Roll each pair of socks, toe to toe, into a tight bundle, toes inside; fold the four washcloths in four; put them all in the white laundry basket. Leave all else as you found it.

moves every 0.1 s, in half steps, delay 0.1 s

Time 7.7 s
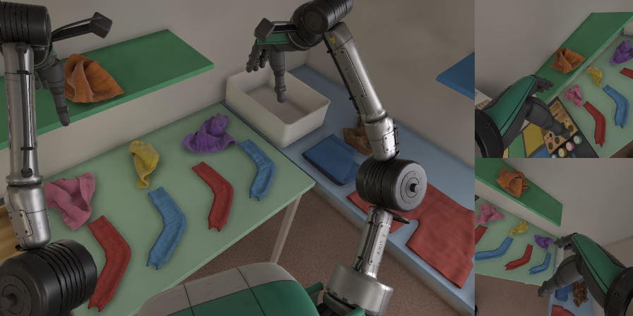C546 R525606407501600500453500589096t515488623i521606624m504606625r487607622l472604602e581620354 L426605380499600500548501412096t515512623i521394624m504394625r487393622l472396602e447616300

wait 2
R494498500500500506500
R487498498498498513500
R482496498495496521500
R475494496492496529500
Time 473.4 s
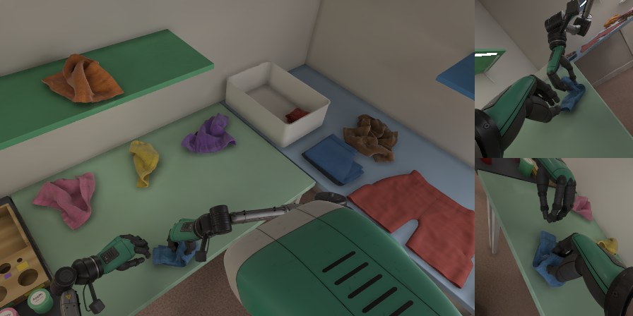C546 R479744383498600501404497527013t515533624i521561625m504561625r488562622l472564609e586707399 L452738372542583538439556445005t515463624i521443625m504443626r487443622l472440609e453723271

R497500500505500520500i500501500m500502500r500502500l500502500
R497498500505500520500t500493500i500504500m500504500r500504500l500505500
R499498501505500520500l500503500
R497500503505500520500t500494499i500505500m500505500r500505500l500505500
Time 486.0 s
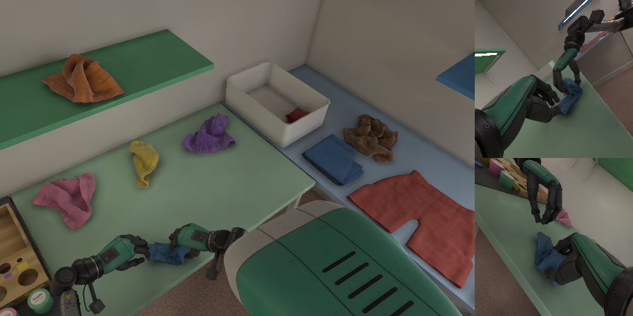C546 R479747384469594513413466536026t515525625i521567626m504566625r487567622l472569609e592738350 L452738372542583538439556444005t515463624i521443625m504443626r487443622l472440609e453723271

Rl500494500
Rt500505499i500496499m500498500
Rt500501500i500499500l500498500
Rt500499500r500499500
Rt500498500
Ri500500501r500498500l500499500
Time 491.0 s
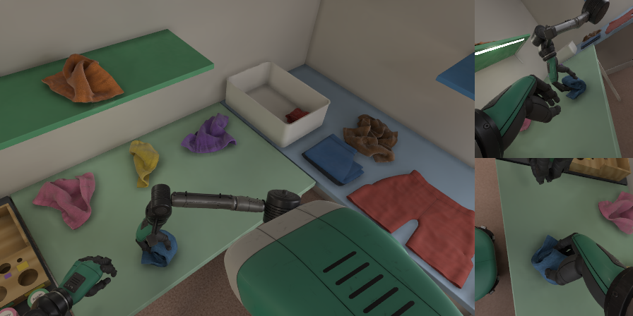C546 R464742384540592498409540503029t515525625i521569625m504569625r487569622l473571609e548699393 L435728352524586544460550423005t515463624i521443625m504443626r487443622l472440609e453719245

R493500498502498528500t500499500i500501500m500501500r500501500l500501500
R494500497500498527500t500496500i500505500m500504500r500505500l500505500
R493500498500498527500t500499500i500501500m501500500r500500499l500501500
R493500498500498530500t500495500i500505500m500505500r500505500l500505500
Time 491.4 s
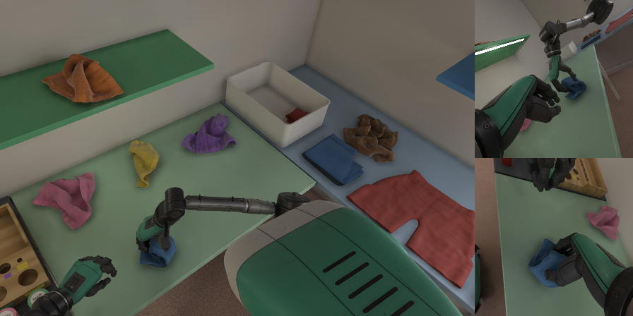C546 R461743383521598500402521502034t515522624i521572625m504572625r487572622l472574609e556704394 L435728352524586544460550423005t515463624i521443625m504443626r487443622l472440609e453719245

R492498500500500530500t500499500i500501500m500501500r500501500l500500499
R492498497500500530500t500495500i500505500m499506500r500506500l500505500
R492498497500498533500t501500500i500501500m500501500r500501500l500501500
R493498498500498533500t500495500i500505500m500505500r500505500l500505500
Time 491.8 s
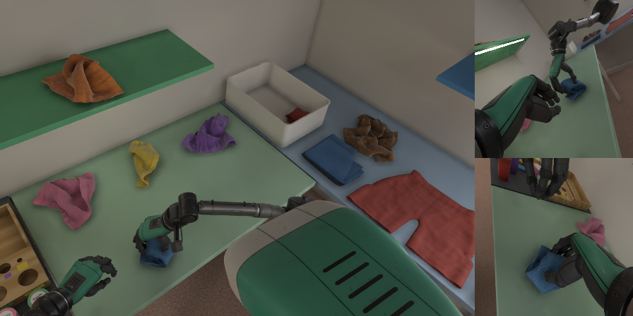C546 R458742383498600500400498501042t515519624i521575626m504576625r487576622l472578609e565708395 L435728352524586544460550423005t515463624i521443625m504443626r487443622l472440609e453719245

R492498500499498531500t500499500i500501500m500501500r500501500l500502500
R493498498500500527500t500494500i500505500m500505500r500505500l500505500
R496498498499500523500t500499500i500500499m500501500r501500500l500502500
R496498498499500520500t500495500i500505500m500505500r500505500l500504500
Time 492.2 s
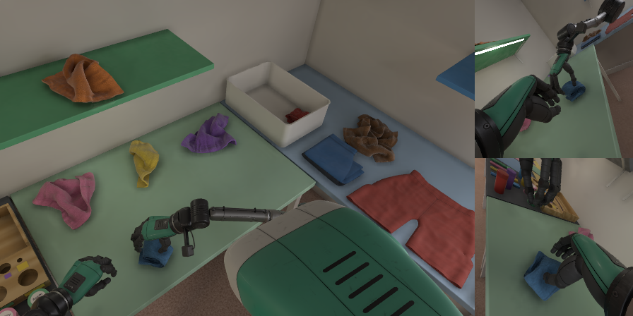C546 R456742383477597500403477500049t515515624i521579626m504579626r487580622l472582609e573713393 L435728352524586544460550423005t515463624i521443625m504443626r487443622l472440609e453719245

R497496500501500518500t501500500i499500500m500499500r500500499l500501500
R496498498501500518500t500495500i500505500m500504500r500505500l501503500
R496498498499500520500l500503500
R497498500500500514500
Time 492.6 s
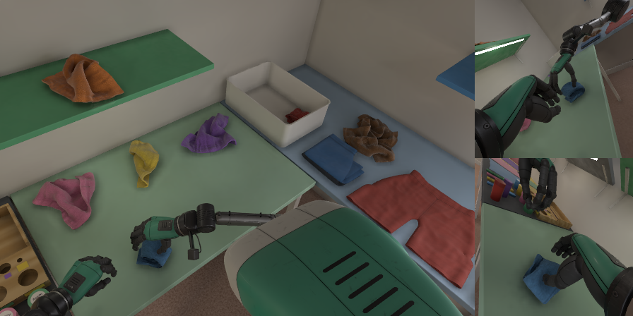C546 R455741382464593500407464500055t515512624i521582625m504582626r488583621l472585609e578716391 L435728352524586544460550423005t515463624i521443625m504443626r487443622l472440609e453719245

Rl500501500
hold
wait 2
R499492499500502497500t500498500i500501500m500502500r500501500l500501500
R499484499502504496500t500497500i500502500m500503500r500502500l500502500
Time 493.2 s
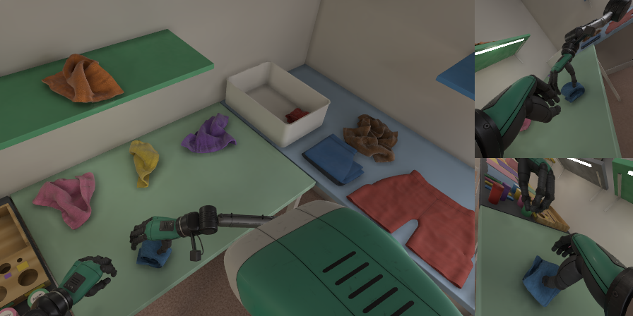C546 R454741382460591500409460500059t515509624i521584625m504584625r488585622l472587609e579717390 L435728352524586544460550423005t515463624i521443625m504443626r487443622l472440609e453719245

R499482499500506494500t500497500i500503500r500503500l500502500
R497482500500506494500m500502500l500502500
R496482498500504494500t500498500i500502500m500502500r500502500
R497484497499504493500t500498500i500502500m500503500r500502500l500502499
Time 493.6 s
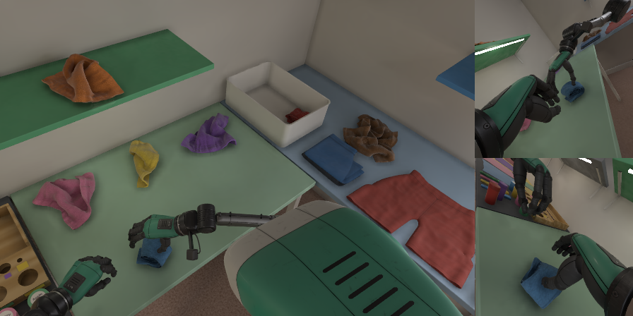C546 R454738382463593501407463503065t515506624i521587625m504587625r488587622l472590609e577717391 L435728352524586544460550423005t515463624i521443625m504443626r487443622l472440609e453719245

R501490499499506493500t500497500i500504500m500504500r500504500l500503499
R503496500500506492500i500502500m500502500r500502500l500503499
R504502499499504490500t500496500i500504500m500504500r500504500l500505498
R506504500499504490500i500502500m500502500r500502500
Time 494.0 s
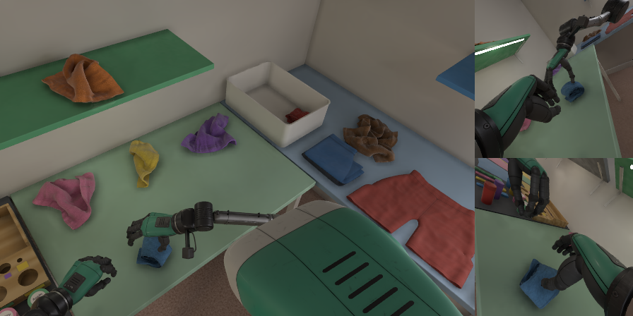C546 R454736382468595502406468507071t515504624i521590625m504590625r488591622l472592608e575716391 L435728352524586544460550423005t515463624i521443625m504443626r487443622l472440609e453719245

R506504500499506490500t500495500i500505500m500505500r500505500l500505498
R506502500499506490500t500498500i500502500m500502500r500502500l500503499
R506500500499506490500t500495500i500506500m500505500r500506500l499506498
R506502500500506492500t500497500i500503500m500503500r500503500l500502499
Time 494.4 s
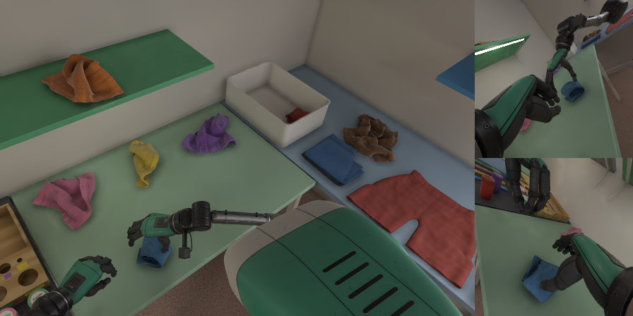C546 R455737382475597502404475511080t515499624i521594625m504595626r488595622l473595607e572715391 L435728352524586544460550423005t515463624i521443625m504443626r487443622l472440609e453719245

R504502499500504492500t500494500i500506500m500506500r500506500l500505498
R504502499499504490500t500497500i500502500m500503500r500502500l500503498
R506502500499506490500t501495499i500503500m500505499r500505500l499506497
R506504500499506490500i500502500m500503500l499503498e491492505
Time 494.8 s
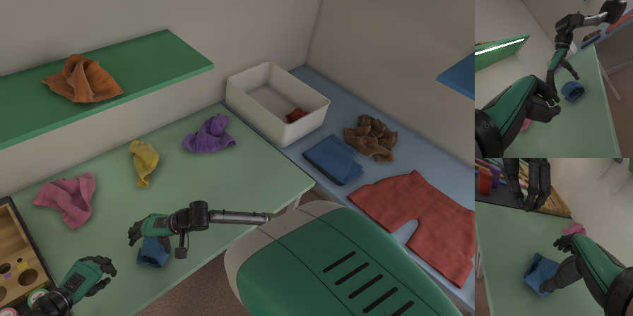C546 R457737382482598503403482515092t514493624i521600625m504600626r487600622l473599605e570715391 L435728352524586544460550423005t515463624i521443625m504443626r487443622l472440609e453719245

R503510500499506490500t500496499i500504499m500504500r500505500l500503499
R503518500498506489500t500499500i500501500m500501500r500501500
R501522499498506489500t500497499i500503499m500503500r500503500l500502499
R501522499499506490500l500502499
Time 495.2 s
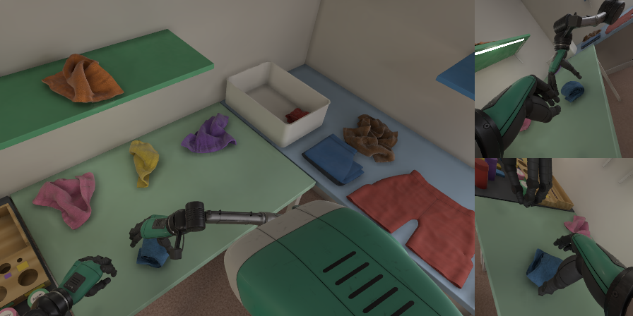C546 R458740382490599502402490519096t515489623i521604625m504604625r487605622l472603603e568714391 L435728352524586544460550423005t515463624i521443625m504443626r487443622l472440609e453719245

R500520500499504493500
R500520500499502496500
R500518500499500496500
R500518500
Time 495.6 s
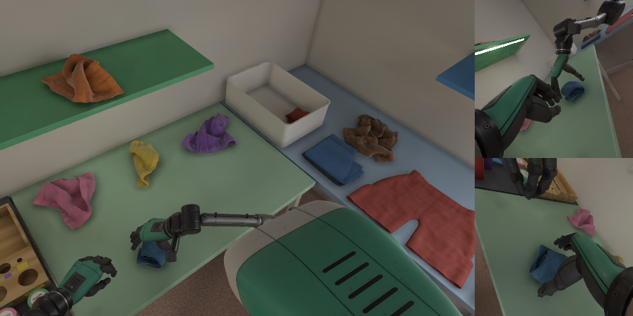C546 R458744382496600501403495523096t515487623i521606624m504606625r487607622l472605602e566714390 L435728352524586544460550423005t515463624i521443625m504443626r487443622l472440609e453719245

R500518500499500499500
R500518500499500499500
R500510500500500497500
hold
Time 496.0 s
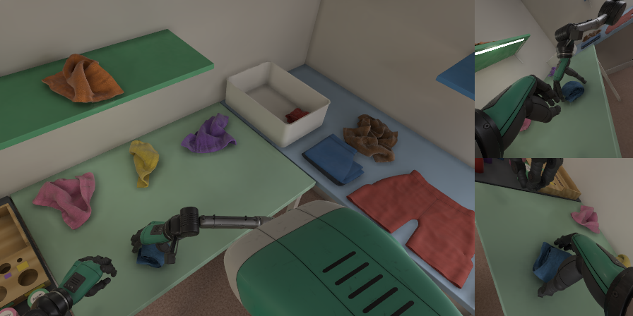C546 R458748382498600501403498522096t515487623i521606624m504606625r487607622l472605602e566715389 L435728352524586544460550423005t515463624i521443625m504443626r487443622l472440609e453719245

hold
R501500499
hold
hold
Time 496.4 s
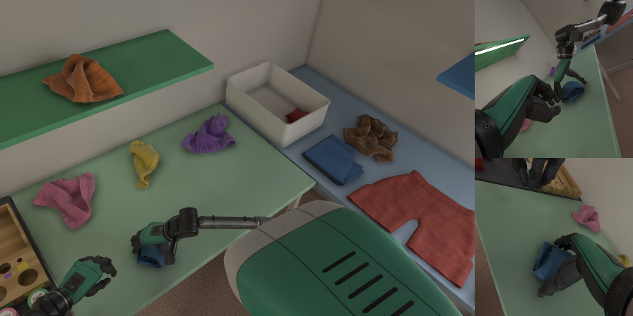C546 R458749382498600501403498522096t515487623i521606624m504606625r487607622l472605602e566715389 L435728352524586544460550423005t515463624i521443625m504443626r487443622l472440609e453719245

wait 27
R500500500t500503501i500497501m500497500r500497500l500498501
Rt500505502i500496502
R499502501m500496500r500496500l500497502
R499502501499500499500t500505501i500495501r500499500l500499500
Ri500497500m500496500r500496500l500498501
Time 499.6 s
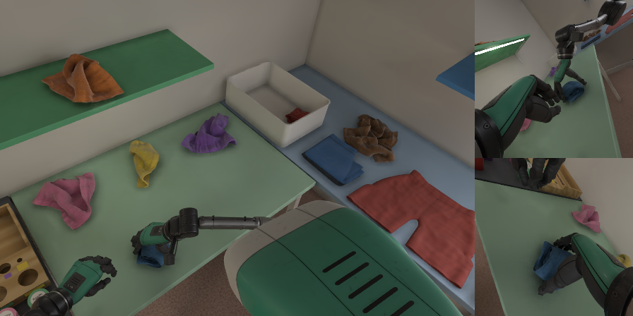C546 R458749382498600501403498522096t515491624i521602626m504603625r487604622l472603603e566715389 L435728352524586544460550423005t515463624i521443625m504443626r487443622l472440609e453719245

R500500500t500505500i500500499m500495500
Ri500503498m500495500r500496500
R500502500t500504500i500501498m500495500r500496500l500498501
Rt500501500i500504499m500499500r500496500l500495502
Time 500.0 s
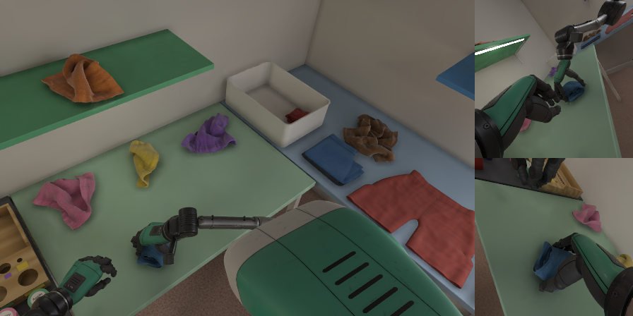C546 R458749382499600500403499522084t515497625i521595627m504598625r487600622l472601604e565715389 L435728352524586544460550423005t515463624i521443625m504443626r487443622l472440609e453719245

Rt500507501m500498500r500496500l500495503
Rt500514501i500498501m500496500r500496500l500496502
Rt500516501i500494501
Rt500511500m500496500l501498501
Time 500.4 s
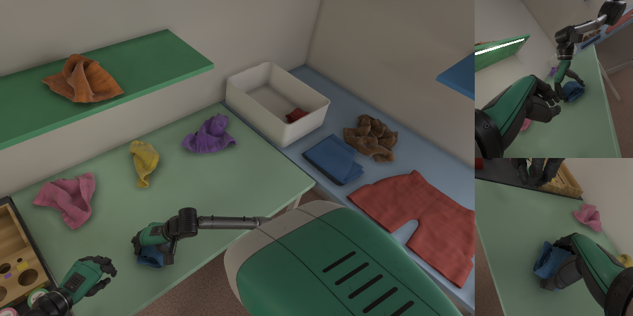C546 R458750382499600500403499522077t515504625i521598627m504594625r488595622l472596607e565715389 L435728352524586544460550423005t515463624i521443625m504443626r487443622l472440609e453719245

Rt500507499i500496500m500496500r500497500l501497501
Rt500506499i500496499m500495500r500496500l500496502
Rt500507499i500494499m500494500r500494500l500495502
R499498499t500507499i500493499m500493500r500493500l500494501
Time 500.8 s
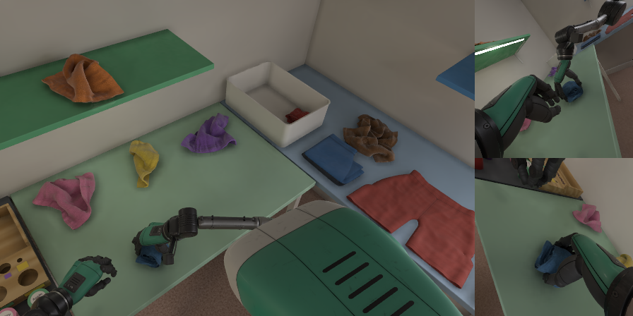C546 R458750382499600500403499522058t515516625i521591627m504589625r488591622l473592608e565715389 L435728352524586544460550423005t515463624i521443625m504443626r487443622l472440609e453719245

Rt500507498i500493499m500492499r500492500l500492501
Rt500504499m500493499r500492500l500492500
Rt500501500m500495500r500493500l499496500
Rt500497500m500498500r500497500l500498500
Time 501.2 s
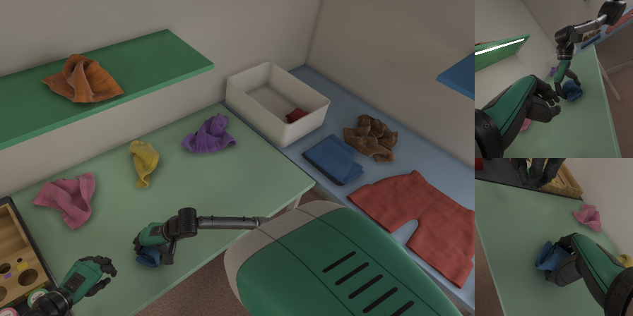C546 R458749382499600500403499522042t516524623i521582626m504580625r488582622l472583610e565715389 L435728352524586544460550423005t515463624i521443625m504443626r487443622l472440609e453719245

Rt500492501m500501501r500501500l500501500
Rt499490501m500503501r500503500l501503500
Rt500491501r500503500
Rt500495500m500502500
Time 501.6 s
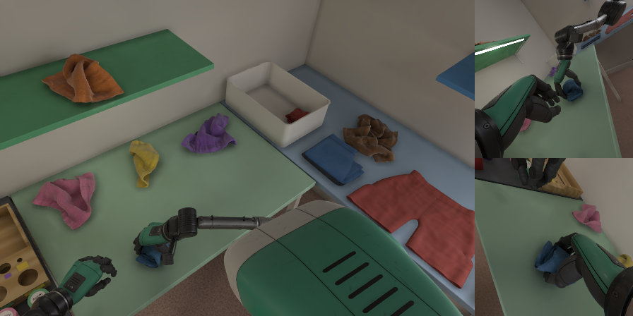C546 R458749382499600500403499522049t515517624i521582626m504580626r488580622l472583609e565715389 L435728352524586544460550423005t515463624i521443625m504443626r487443622l472440609e453719245

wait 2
Rt500502500i500498500m500498500r500498500l500498500
Rt500506500r500494500l500494500
Rt500511499i500495499m500497499
Rt501515498i500492499m500496499r500495500l500495500
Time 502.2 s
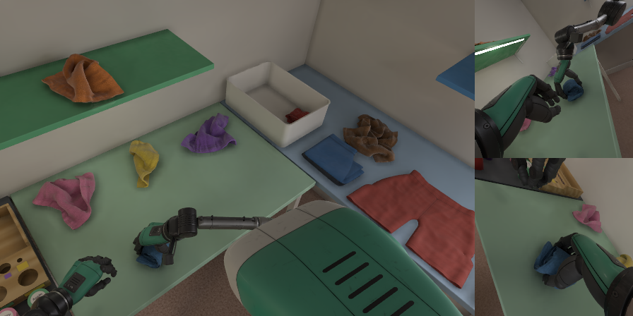C546 R458749382499600500403499522051t515514624i521580626m504580626r488580622l473582610e565715389 L435728352524586544460550423005t515463624i521443625m504443626r487443622l472440609e453719245

Rt501513498i500492499m500495499r500496500l500496500
Ri500494500m500495500r500496500l500495500
Rt500505500i500496500m500495500r500495500l500495500
Rt499502500m500496500r500495500l500495500
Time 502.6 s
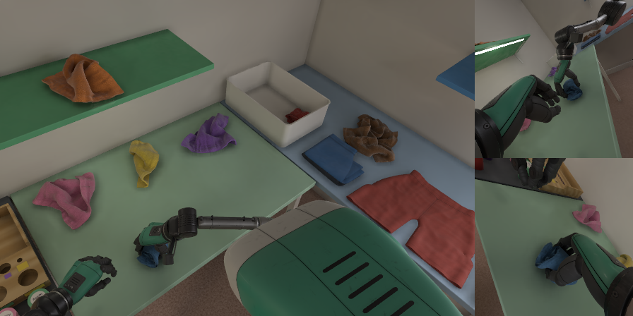C546 R458749382499600500403499522030t516528623i521572625m504575625r488574622l473575609e565715389 L435728352524586544460550423005t515463624i521443625m504443626r487443622l472440609e453719245

R499498501t499499501m500497500r500495500l500496500
Rm500497500r500496500l500496500
R500500500t500498500
Rt500498500r500498500l500498500
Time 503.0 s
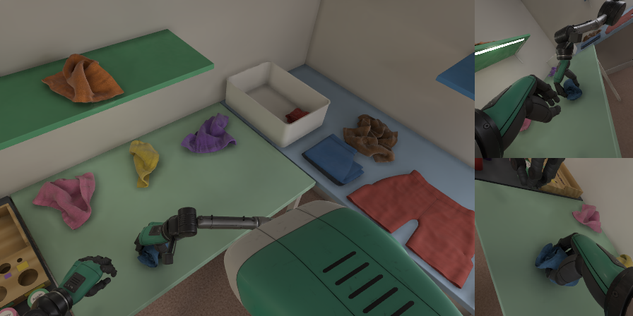C546 R457749382499600500403499522027t515528624i521570625m504571625r488567622l473569609e565715389 L435728352524586544460550423005t515463624i521443625m504443626r487443622l472440609e453719245

hold
Rl500499500
Rt500499501
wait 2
Ri500500501
Rt500499500i500501501m500500501r500501500l500501500
Rt499500500i500499501m500499501r500503500l500504500
Ri500499500
Rt500503500i500496500m500497500r500500499l500500499
R500496500t500505499i500496499m500498499r500495500l500494500
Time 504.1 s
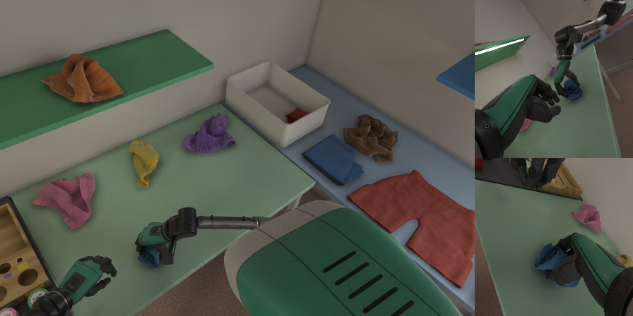C546 R458749382499600500403499522030t515524625i521570626m504570626r488569622l472571610e565715389 L435728352524586544460550423005t515463624i521443625m504443626r487443622l472440609e453719245

R501490501t501510498i500494499m500497499r500494500
R501482501t501514497i500492498m500496499r500495500l500495500
R501476501
R504468504t500506498i500496499r500498500
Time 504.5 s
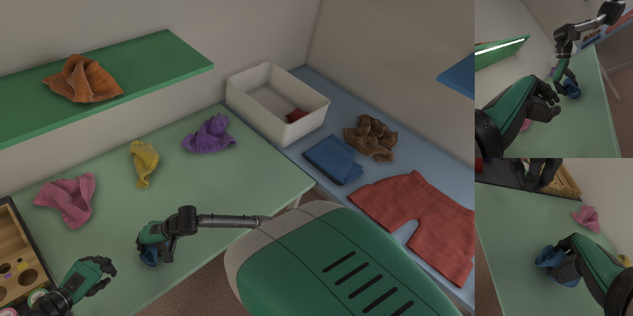C546 R458747383499600500403499523015t516535623i521563624m504566625r488563622l472564609e565715389 L435728352524586544460550423005t515463624i521443625m504443626r487443622l472440609e453719245

R510460510499500499500t500501500i500499500r500498500l500498500
R515454519499504499500t500499500r500498500
R522450526500508500500t500498501i500500501
R527448532500512500500m500499500r500498500
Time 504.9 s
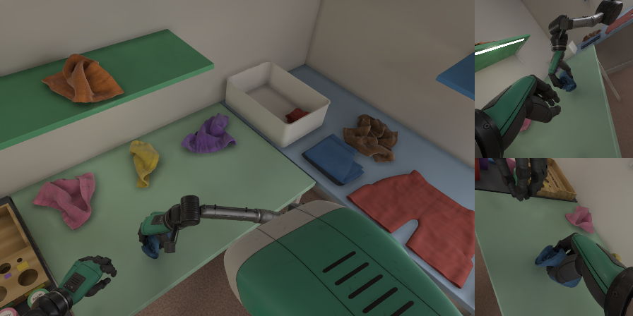C546 R460738385500600500403500524015t516534623i521562625m504565625r488561622l472562609e565712392 L435728352524586544460550423005t515463624i521443625m504443626r487443622l472440609e453719245

R531446536499512499500t499498500i500501500l500499500
R534448539499512499500t499500500
R537452542500512497500l500499500 L501498504500498500500t500502500i500498500m500498499r500498500l500499500
R541458547500512497500t500500501e529478522 L501498507500494500500
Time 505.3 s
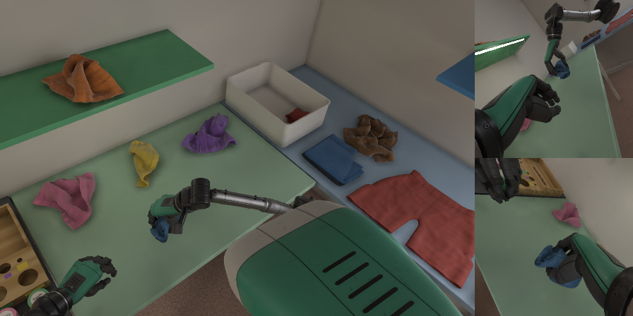C546 R467727394500600499406500533018t515531624i521563625m504565625r488560622l472561609e569709395 L435728352524586544460550423005t515463624i521443625m504443626r487443622l472440609e453719245

R546462550500512500500 L504496510500488500500t500503500i500497500m500497500r500497500l500497500
R549466553500512500500 L505496512499484501500t500503500
R552468556500512500500r500499500 L504494513499484501500t500504500i500497500m500497500r500497500l500496500
R552468556500512500500i500499500 L504494513500486500500
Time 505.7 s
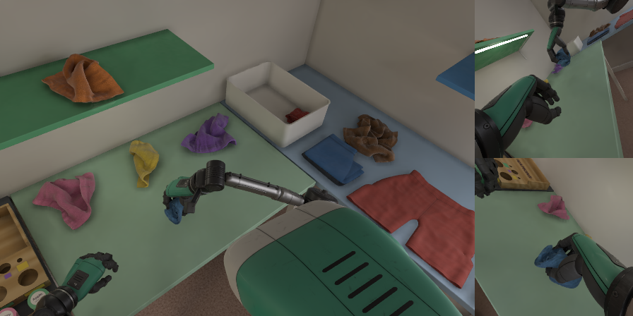C546 R477719405500600499409500542019t515530625i521564625m504565625r488559622l472561609e576705400 L435727355519587546467550420011t515466624i521440625m504440625r487440622l472437609e453720244

R552470556499512499500m500499500 L505494514500486500500t500503500i500497500m500497500r500497500l500497500
R552470556500512497500l500499500 L505494514500484500500i500497500r500497500
R553470557501512499500 L505494514500484500500t500503500i500496500m500496500r500496500l500497500
R552470556500512500500 L505494514500484500500m500497500
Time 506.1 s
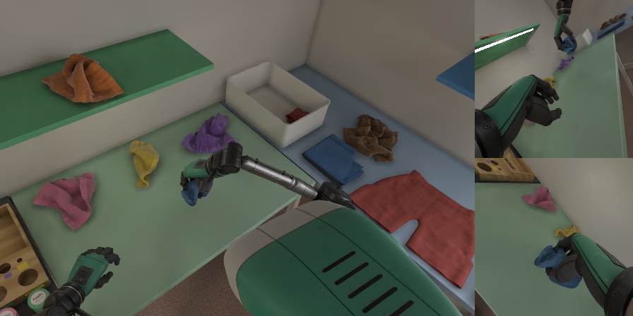C546 R488713417500600499413501550018t515530625i521563625m504565625r488559622l472561609e584701402 L436726358514587547476549416018t515470624i521437625m504437625r487436622l472434609e454720243

R552470556500512500500r500499500 L505494514500484500500t500503500i500497500m500497500r500497500l500497500
R552470556500512500500 L505496514500486500500t500503500m500498500r500498500
R552470556500512500500 L505496514500486500500t500504500i500497500m500497500r500497500l500497500
R553472554500512500500m500499500 L504494516500484500500m500497500
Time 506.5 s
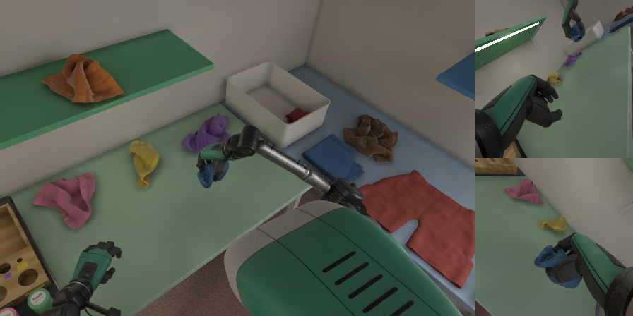C546 R499706429500600499418500557018t515530625i521563625m504565625r487558622l472560609e592698403 L437725361509587549486549414025t515473624i521433625m504433625r487432622l472431609e455720243

R552474553501512499500 L504494516500484500500t500503500i500497500m500497500r500497500l501497500
R552478553501510499500e532478503 L507494516500486500500t501503500i500497500m500497500r500497500l501497500
R551482551500508500500e533478500 L508494517501486501500t501503500i500497500m500497500r500497500l500496500
R549486550500508500500 L508496520501484501500t500503500i500497500e519522520
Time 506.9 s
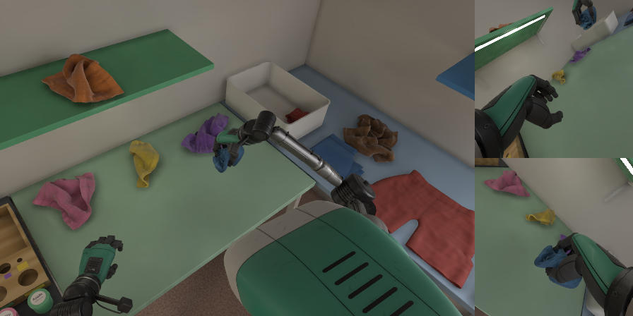C546 R510701441500600500423500564018t515530625i521563625m504564625r487558622l472560609e599693404 L437724365503587549496549413032t515477624i522429625m504429625r487429622l473427609e456722245

R551490548500508500500 L508494520500484500500t500503500i499497500m500497500r500497500l500497500e526528528
R551492548500510500500 L508496520500484500500t500503500e529528531
R548488548500510500500 L508494520500484500500t500503500i500497500m500497500r500497500l500497500e530526532
R549490547500508500500 L509496519500486500500t500503500r500498500e537528537
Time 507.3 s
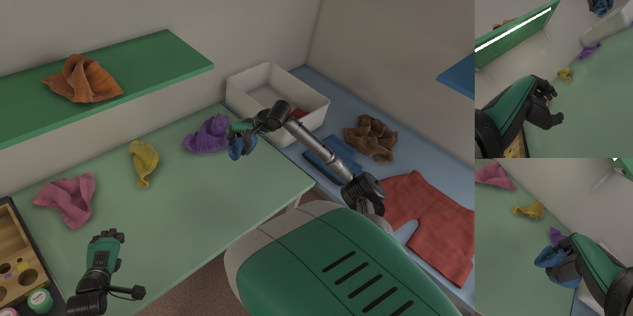C546 R521699452500600499427500569018t515530625i521563625m504564625r487558622l472560609e606690403 L439723369497587550506550413039t515480624i521426625m504426625r487426622l473424609e460727250

R549490547501508499500 L508496520500486500500t500503500i500497500m500497500r500497500l500497500e542530543
R551488548501510499500 L508494520500484500500m500497500r500497500e549532547
R551490548500508500500 L508496520500484500500t500503500i500497500m500497500r500497500l500497500e556530551
R551490548500508500500 L508496520499484501500m500497500r500497500l500497500e559526552
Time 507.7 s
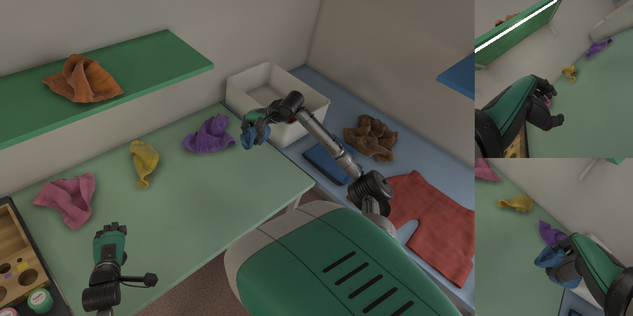C546 R531697462500600499432501573018t515530625i521563625m504564625r487558622l472560609e609687403 L440722374492587549516550415045t515483624i521423625m504423625r487422622l473421609e469733259

R545490545500508500500 L506494519499486501500e555518547
R529494528 L505496512500490500500m500499500e534510528
Le514504509
hold
